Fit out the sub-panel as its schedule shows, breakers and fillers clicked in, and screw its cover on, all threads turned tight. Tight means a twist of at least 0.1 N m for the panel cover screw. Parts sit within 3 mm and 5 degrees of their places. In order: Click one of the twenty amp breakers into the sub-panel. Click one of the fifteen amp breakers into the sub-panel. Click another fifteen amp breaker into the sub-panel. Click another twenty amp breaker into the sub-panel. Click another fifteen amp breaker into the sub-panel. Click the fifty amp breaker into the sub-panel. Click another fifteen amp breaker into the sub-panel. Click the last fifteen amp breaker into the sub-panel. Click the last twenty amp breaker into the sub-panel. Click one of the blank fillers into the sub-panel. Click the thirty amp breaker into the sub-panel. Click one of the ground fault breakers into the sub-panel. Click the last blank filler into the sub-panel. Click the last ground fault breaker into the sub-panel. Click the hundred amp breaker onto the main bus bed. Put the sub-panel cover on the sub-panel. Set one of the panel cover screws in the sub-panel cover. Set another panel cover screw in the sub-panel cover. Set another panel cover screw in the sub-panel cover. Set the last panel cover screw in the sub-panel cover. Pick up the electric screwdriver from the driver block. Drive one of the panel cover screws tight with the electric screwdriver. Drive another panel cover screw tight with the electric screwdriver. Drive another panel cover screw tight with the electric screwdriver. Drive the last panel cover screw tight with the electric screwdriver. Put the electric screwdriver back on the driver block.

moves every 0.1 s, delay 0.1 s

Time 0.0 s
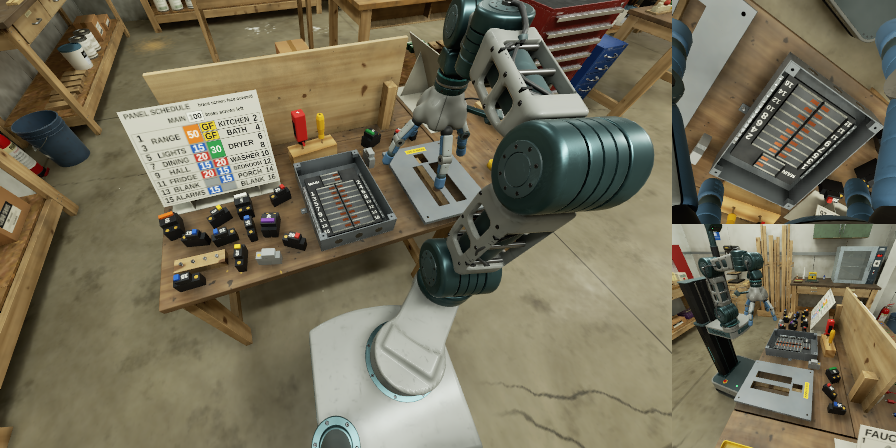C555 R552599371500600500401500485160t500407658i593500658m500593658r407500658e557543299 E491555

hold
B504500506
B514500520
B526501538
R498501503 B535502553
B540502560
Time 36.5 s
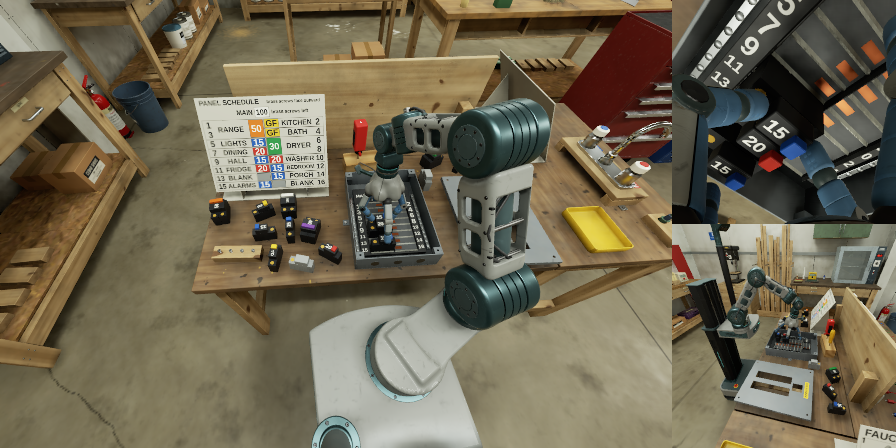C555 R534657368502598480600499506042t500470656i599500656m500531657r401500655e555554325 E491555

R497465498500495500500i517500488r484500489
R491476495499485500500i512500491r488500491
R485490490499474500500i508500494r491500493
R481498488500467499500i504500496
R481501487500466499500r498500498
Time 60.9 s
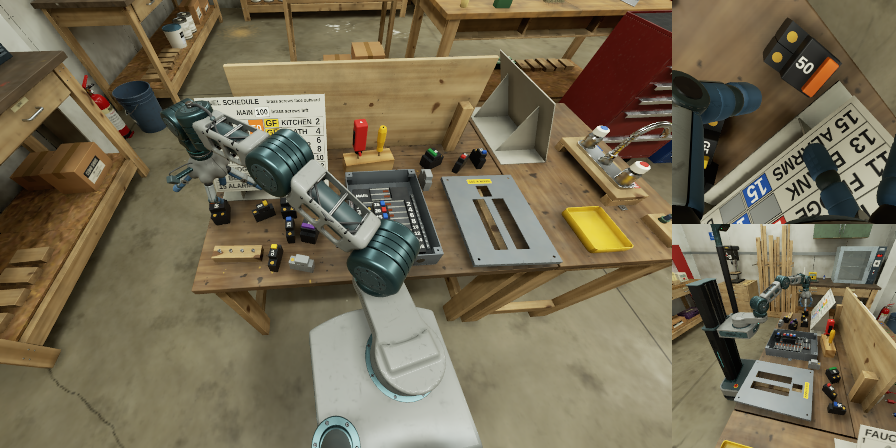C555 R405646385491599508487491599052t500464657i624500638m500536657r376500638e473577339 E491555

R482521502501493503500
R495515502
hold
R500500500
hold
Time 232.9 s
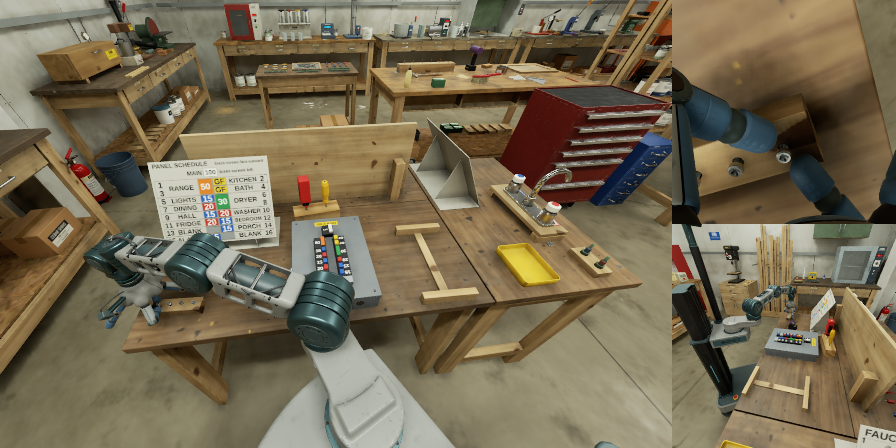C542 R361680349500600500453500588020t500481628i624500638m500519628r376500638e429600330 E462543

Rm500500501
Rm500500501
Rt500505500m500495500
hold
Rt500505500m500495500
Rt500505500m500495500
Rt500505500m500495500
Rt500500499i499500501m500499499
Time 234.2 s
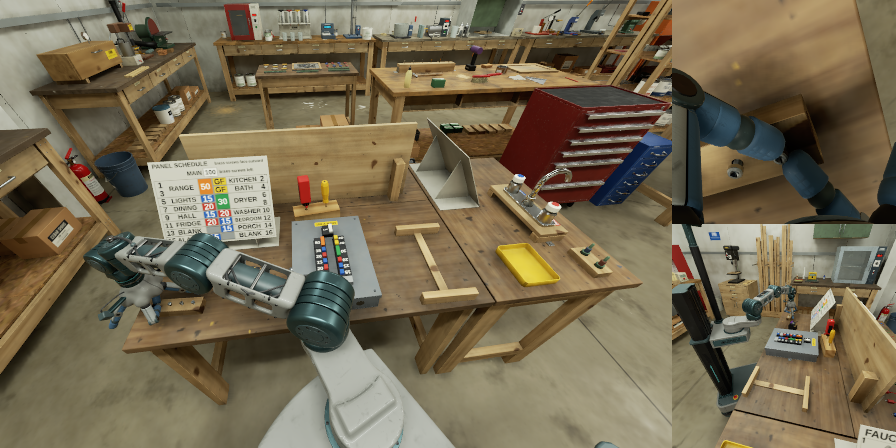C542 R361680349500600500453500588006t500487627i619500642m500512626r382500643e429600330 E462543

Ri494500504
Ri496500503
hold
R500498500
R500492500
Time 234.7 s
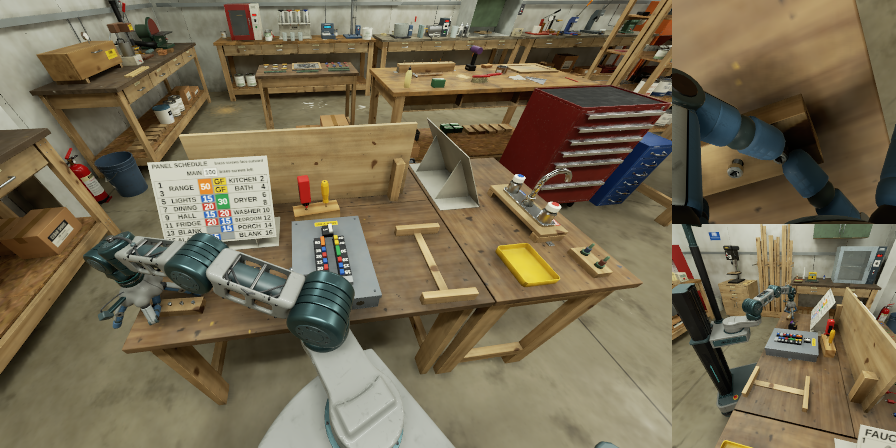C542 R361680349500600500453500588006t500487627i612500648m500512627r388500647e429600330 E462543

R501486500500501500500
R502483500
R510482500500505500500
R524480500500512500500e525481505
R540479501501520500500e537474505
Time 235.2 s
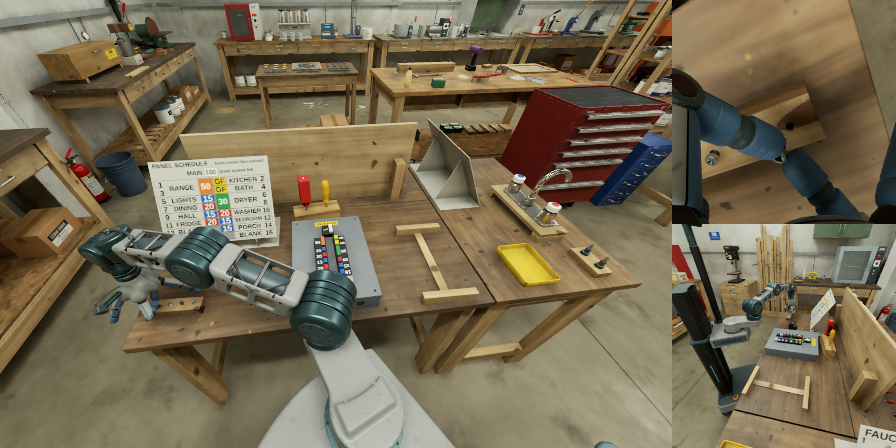C542 R364673349500600500458500591006t500487627i611500648m500512627r388500648e432595331 E462543

R552481501501526500500e548466503
R558484500500529500500
R561485500500531499500t500502499i499500501r502500501
R562485501500532499500i497500502m500498498r503500502
R561486502500532499500i496500503m500497498r504500503
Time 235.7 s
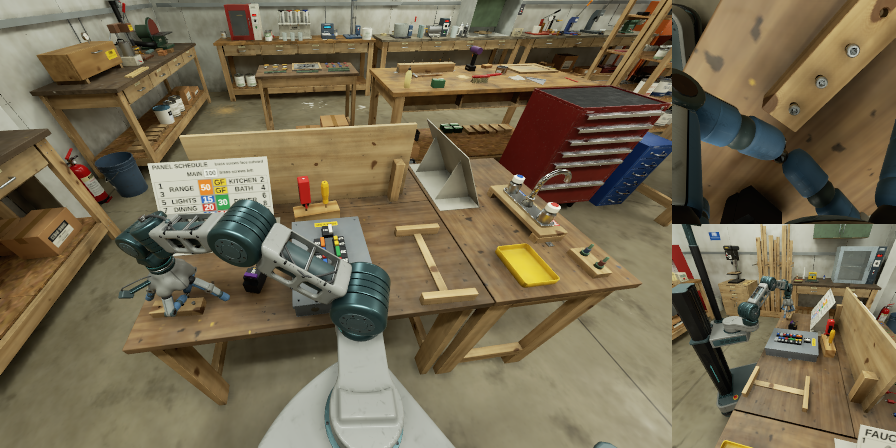C542 R389665350500600502500498600006t500487627i611500648m500512627r389500648e456579331 E462543

R562487503499532499500i495500503r504500503
R562488504499532499500r505500503
R562488504499533499500i497500502r505500503e551479495
R562488504499534499500i497500502e552482493
R562489505499534500500
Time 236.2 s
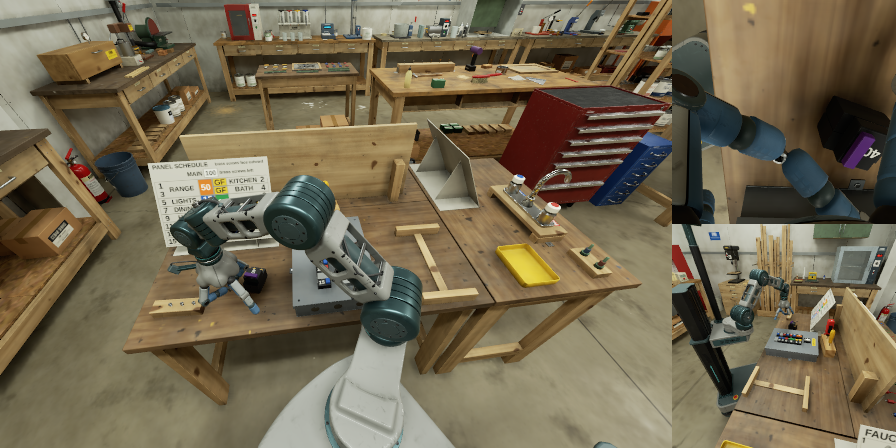C542 R425658351501600502561498579005t500488627i606500652m500512627r396500652e484565329 E462543

R561489506499534500500
R561490507499534499500
R562490507499534499500
R562492506499534500500
R562494506499533500500
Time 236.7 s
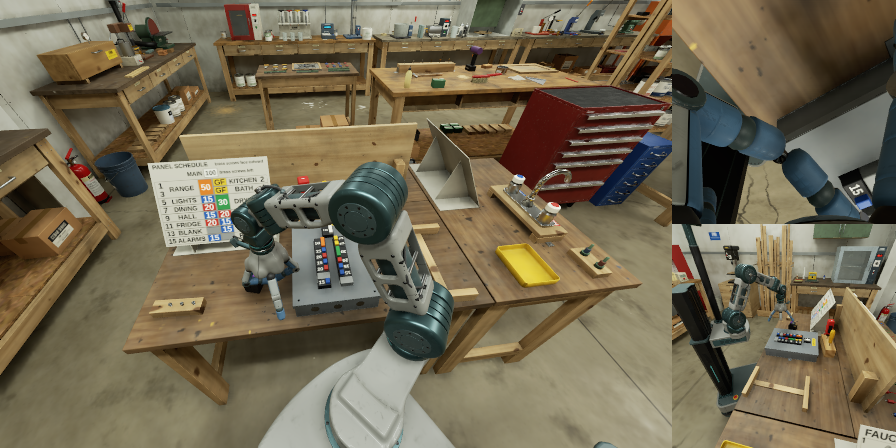C542 R457652354500600500596500528005t500488627i604500653m500512627r397500653e511555323 E462543

R562496506499531500500
R562498505500530499500
R562501504500529499500
R562505503500527499500
R561509502500525500500
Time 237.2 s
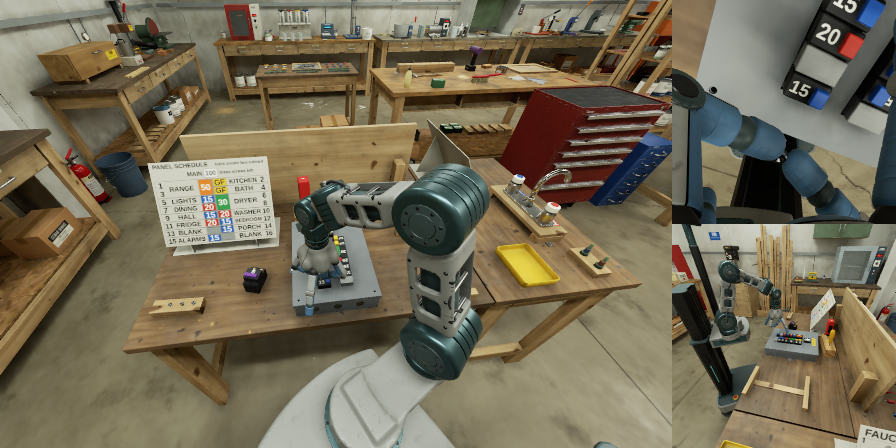C542 R490651356500600500596500473005t500488627i604500653m500512627r397500653e532550313 E462543

R561512500500523500500
R559515499500520499500
R556519499500517499500i501500499m500498499r499500500
R548521500500515499500i502500498r498500499
R535521499500511499500m500497498e506504499
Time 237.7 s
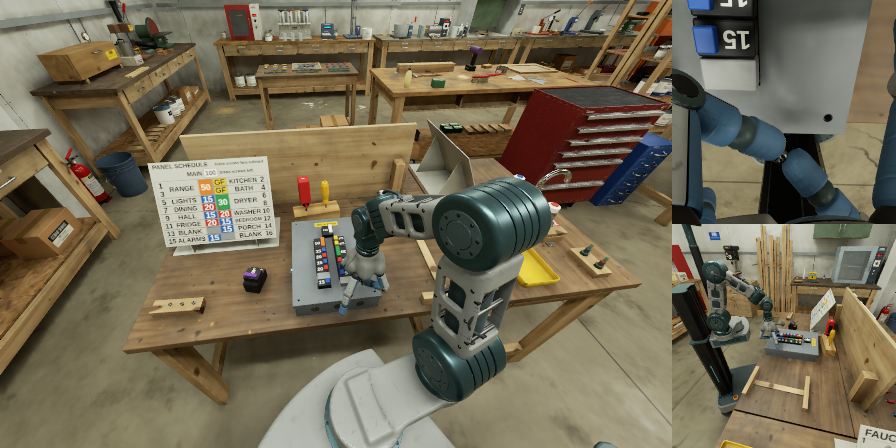C542 R521659356500600500579500439005t500488627i604500653m500512627r396500653e544549305 E462543

R520516499501506500500i501500499
R508508499501502500500
hold
Ri502500499m500498498r498500498
Ri504500498r496500497
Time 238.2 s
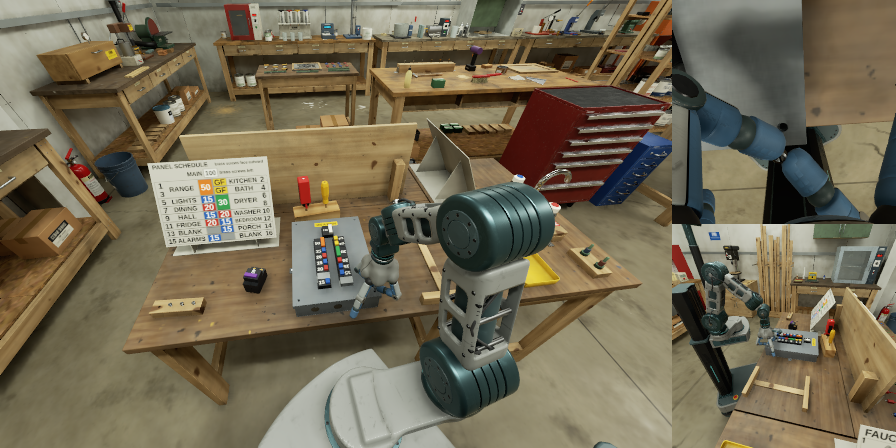C542 R528665356500600500574500433005t500488627i605500652m500512627r395500652e546551306 E462543

R500500500i504500498r495500497
R500503501498500501500i504500498
R501506502496500503500
R501508502
R501507501
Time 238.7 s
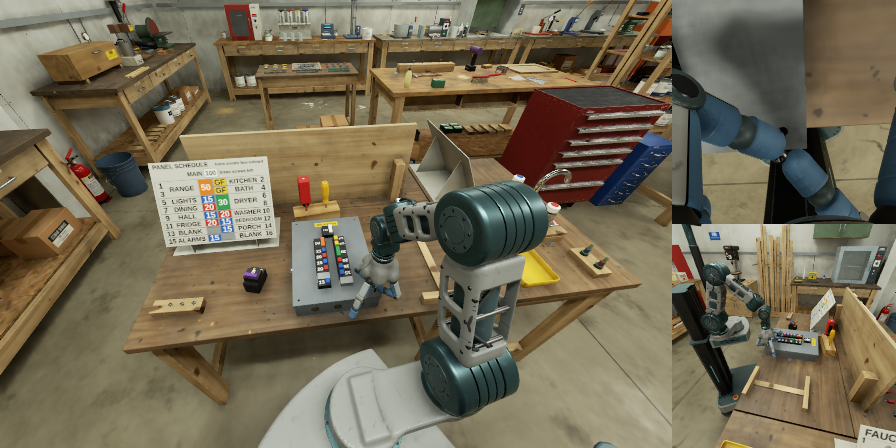C542 R528667356497600497574500433005t500488627i611500649m500512627r390500649e546551308 E462543

Ri501500499r499500499
hold
R500500500
hold
R500500500499500500500
hold
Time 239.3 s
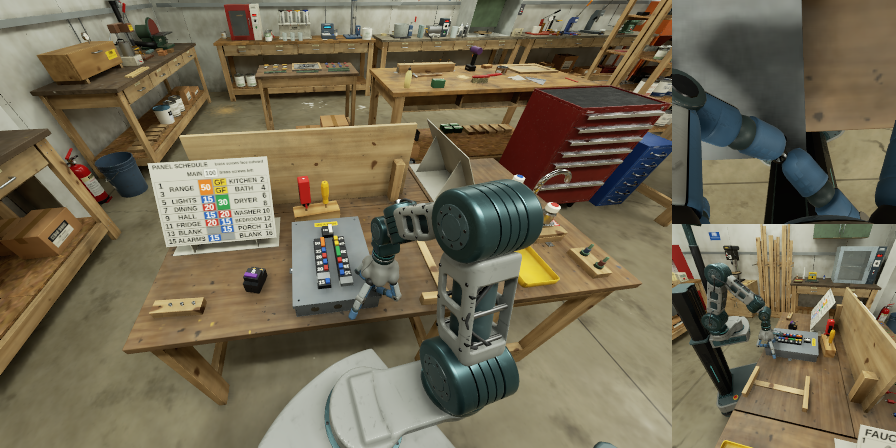C542 R528668356497600497574500433005t500488627i612500648m500512627r389500648e545552310 E462543

hold
R500502500
R500503500
hold
R500501500
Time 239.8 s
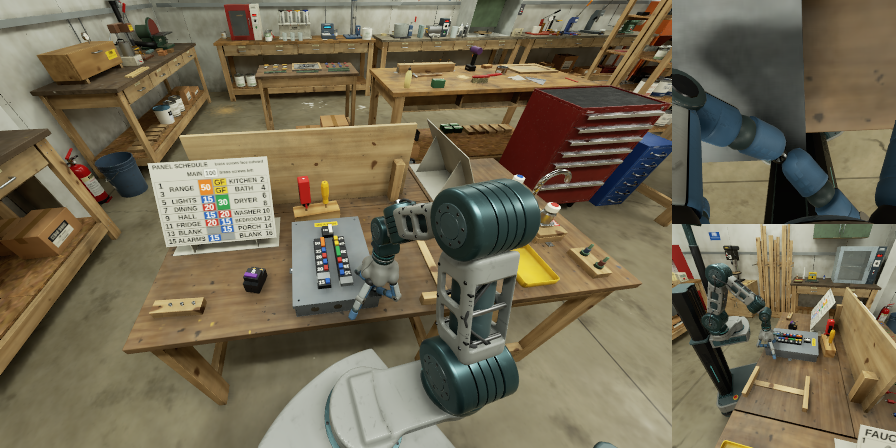C542 R528669356497600496574499433005t500488627i612500648m500512627r389500648e545552311 E462543

hold
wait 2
R500502500
R500504500
hold
hold
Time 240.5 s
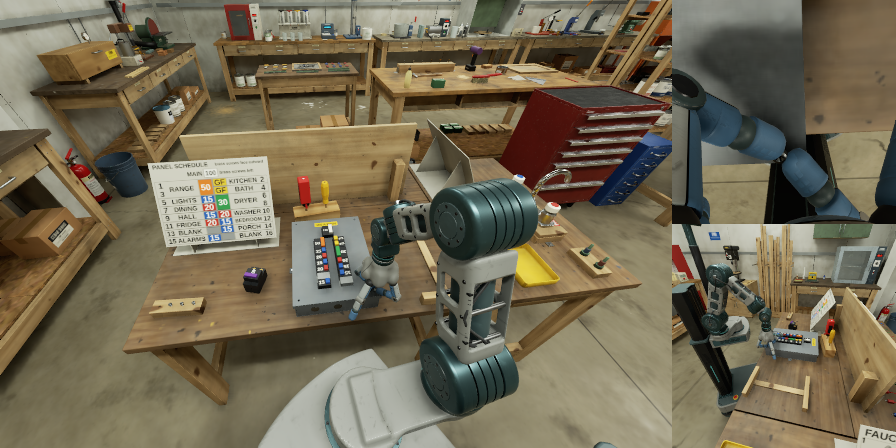C542 R528670356497600496574499433005t500488627i612500648m500512627r389500648e545553311 E462543

R500500500
hold
hold
Rt500501500m500499499
Rt500500499m500500501
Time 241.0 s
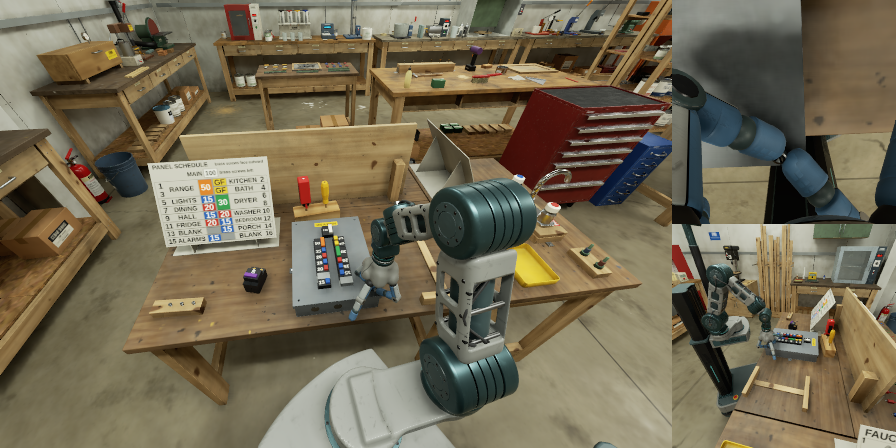C542 R529670356497600496574499433005t500488627i612500648m500512627r389500648e545553312 E462543

Rt500498500m500502500
Rt500495500m500504500
Rt500494500i503500498m500507499r496500498
Ri508500494r492500494
Rt500498500i509500493m500503500r491500493
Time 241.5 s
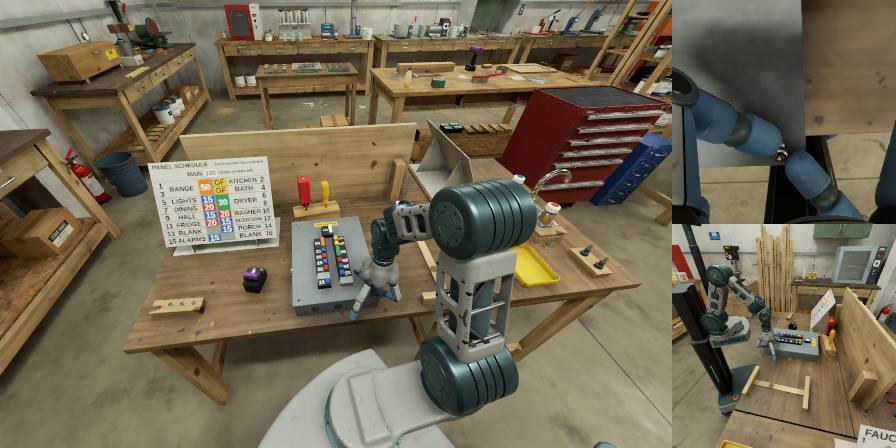C542 R529670356497600496574499433014t500483627i612500648m500516628r388500647e545553312 E462543

Ri508500493r493500494
Ri506500495r495500495
hold
R500493501r498500498
R500480501
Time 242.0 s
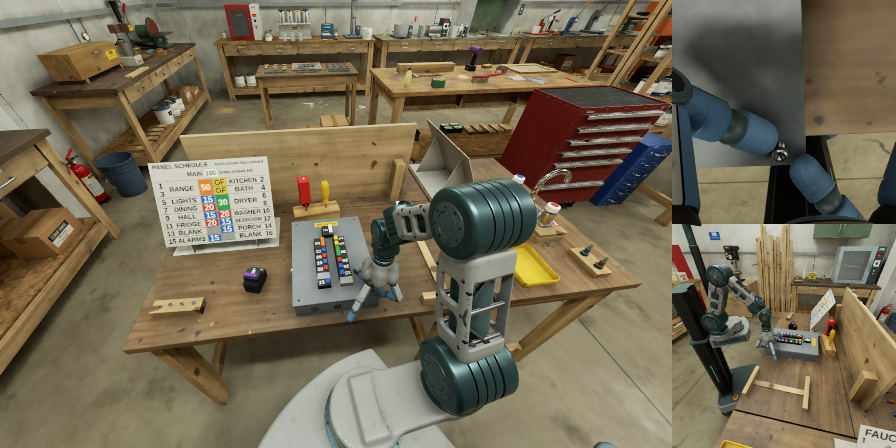C542 R529670356497600496574499433019t500481627i623500639m500519628r378500640e545553312 E462543

R501474510499493500500r499500499
R503477527497482500500
R503483542495473499500
R503488549494469498500
R500491549495467497500
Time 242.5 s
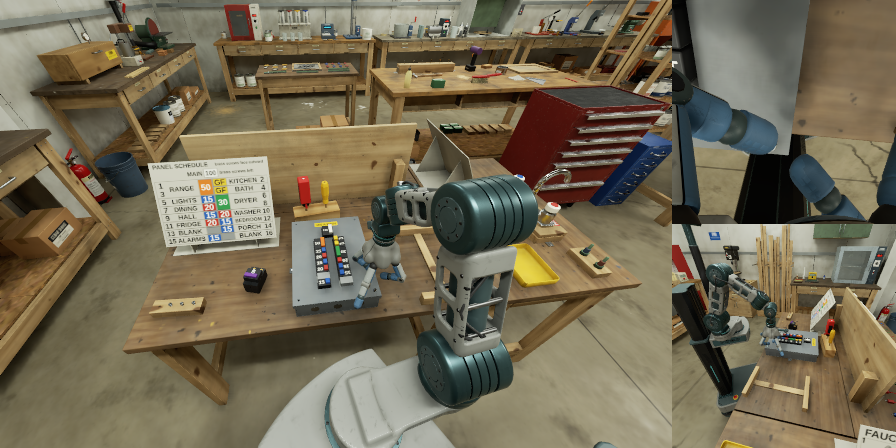C542 R529660364498600493584498446019t500481627i624500638m500519628r376500639e545552315 E462543

R495493548495466496500
R489495545496465495500
R483496543497465494500e470518537
R479497541498466492500
R475498538499466492500
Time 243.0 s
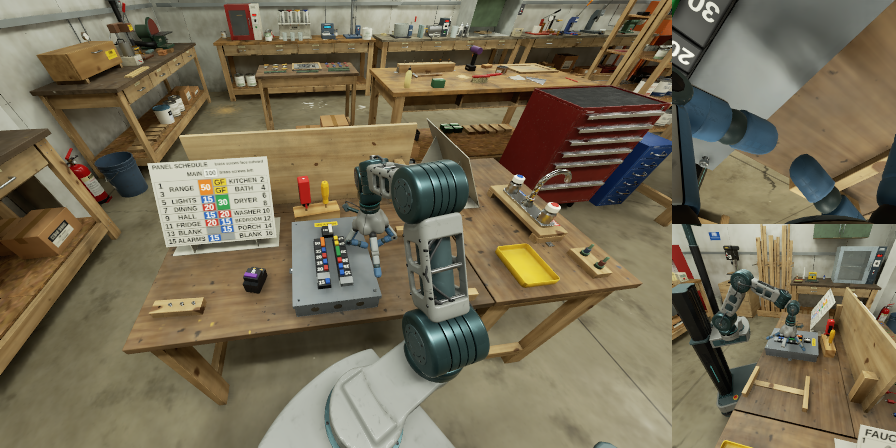C542 R528656388511598486599490505019t500481627i624500638m500519628r376500638e535560337 E462543

R473499537499466492500
R474498537500465491500
R478496539500465491500
R482494541500465491500
R487492543499466492500
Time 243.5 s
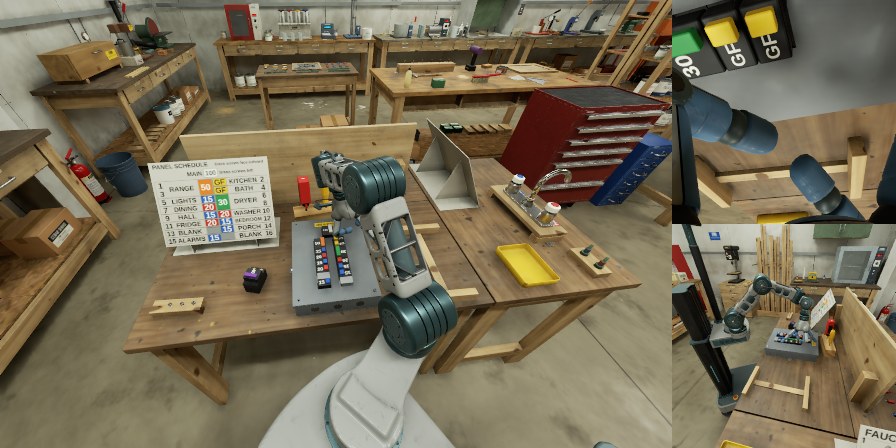C542 R515654411531595497571479567019t500481627i624500638m500519628r376500638e514566352 E462543

R492490544498466491500
R496489545498466491500
R500489546499467491500
R503493541500472491500
R503501531500479493500
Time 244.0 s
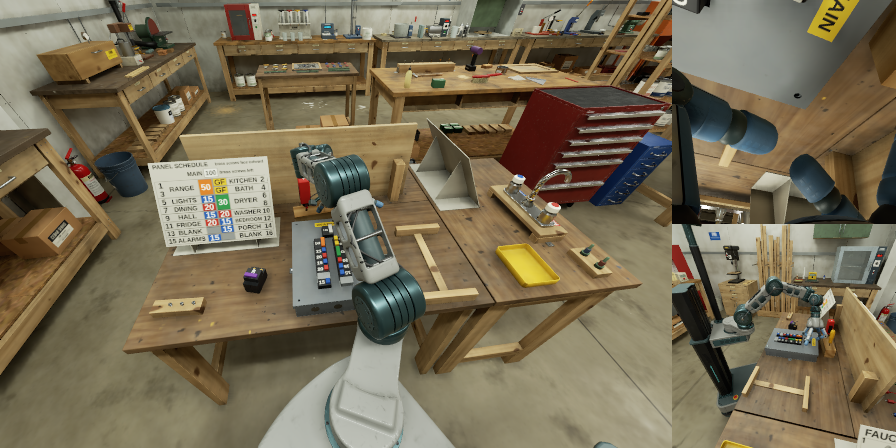C542 R511649435540591515516477596019t500481627i624500638m500519628r376500638e500572362 E462543

R501504519500486495500
R501502509
hold
hold
hold
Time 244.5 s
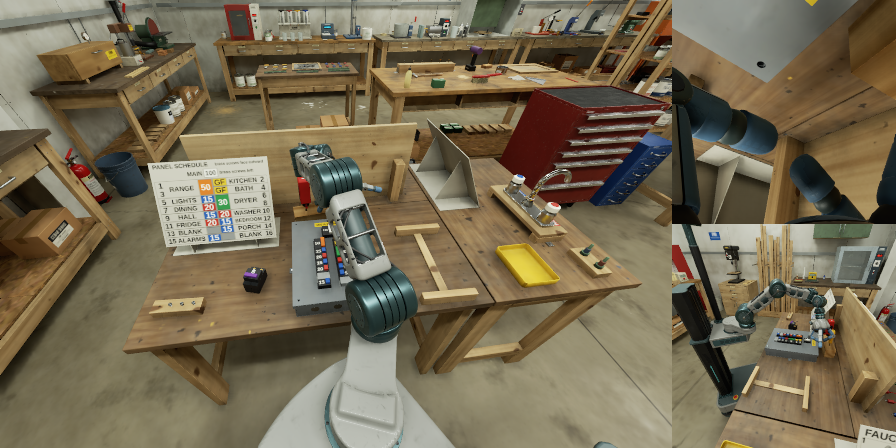C542 R512650444542588523493477597019t500481627i624500638m500519628r376500638e498575366 E462543

hold
hold
R500509500
R500518500
R501522500
R500522500
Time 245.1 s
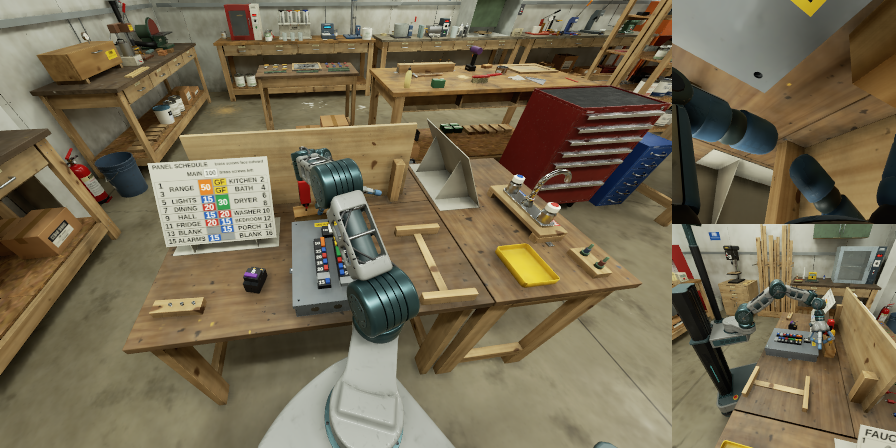C542 R512653444542588523494477597019t500481627i624500638m500519628r376500638e498576366 E462543

R500521500e504510502
R500520501
R499513504
R497506507
R497501509
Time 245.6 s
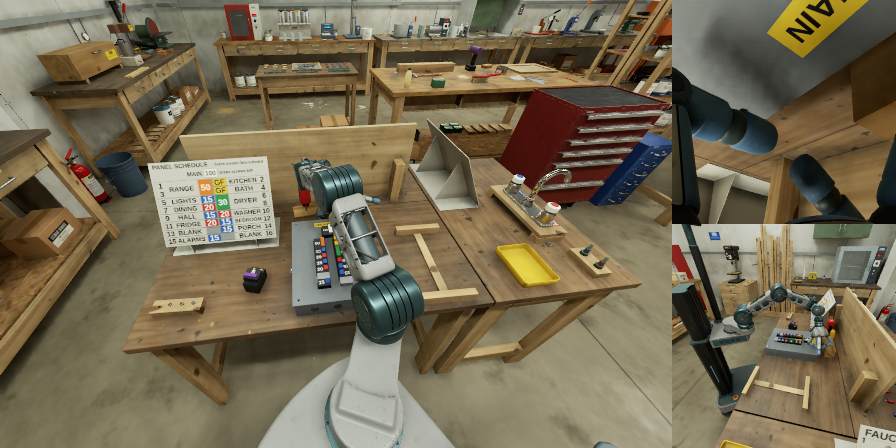C542 R512663445542588523494477597019t500481627i624500638m500519628r376500638e499580368 E462543

R498501509
R498500511
R497500512
R497500512
R497500511
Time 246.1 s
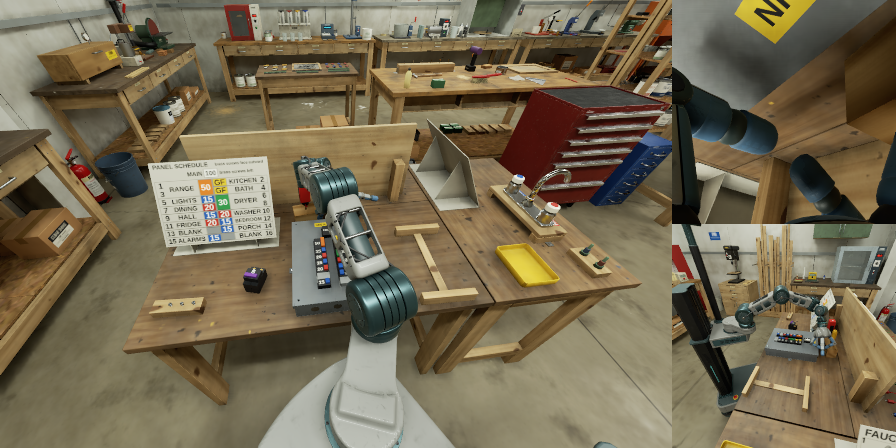C542 R511664450541588523492478597019t500481627i623500639m500519628r376500638e497584372 E462543

R498500508i502500498
hold
R499500502i503500497
Ri503500497
hold
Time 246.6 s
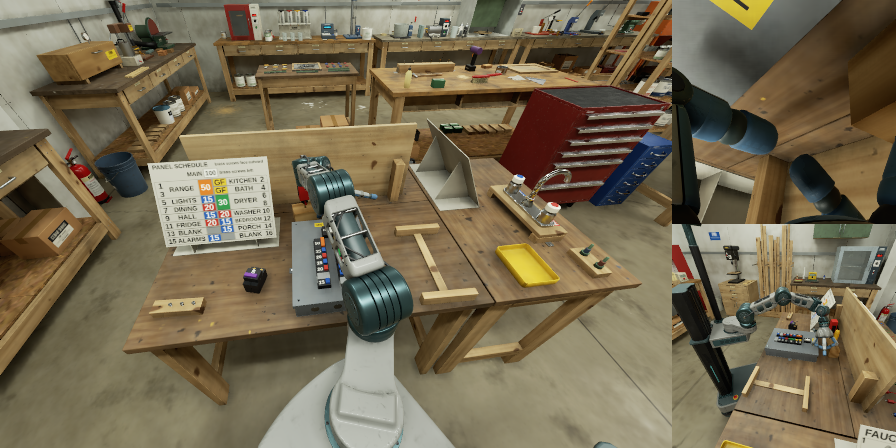C542 R510664452541588524492478597019t500481627i624500638m500519628r376500638e495586373 E462543

Ri502500498
hold
hold
hold
R501492495i501500499
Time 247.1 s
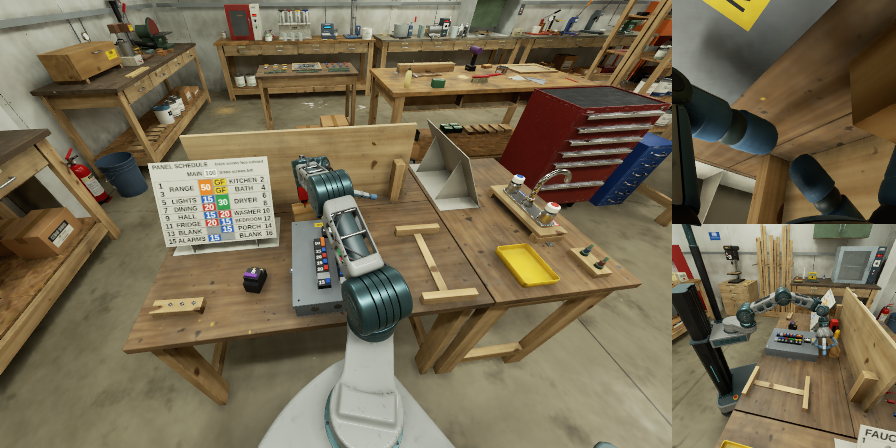C542 R510664452542588524493477597019t500481627i625500637m500519628r376500638e495587373 E462543

R502483491
R503471491i499500501
R502464494
R500458497500500500500
R496456496500499500500
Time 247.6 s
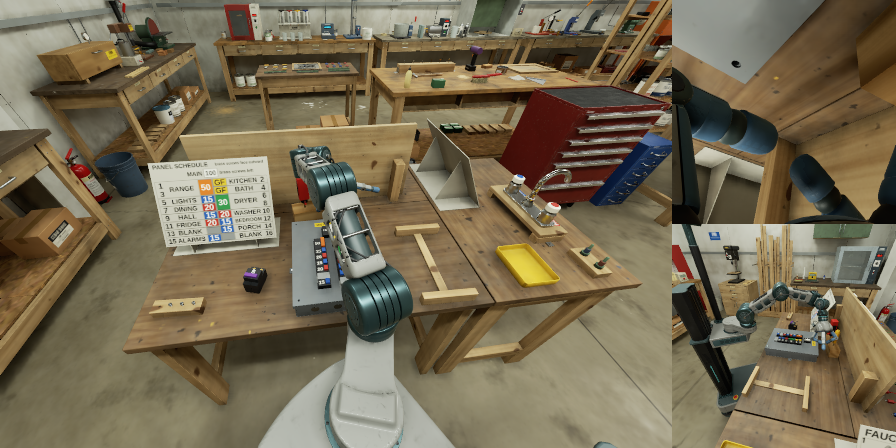C542 R511651449542588524493477597019t500481627i625500637m500519628r376500638e496580370 E462543

R482468486499496501500
R465485475498492503500e499481478
R455500467497489504500
R452508464496489504500
R450512464496488504500
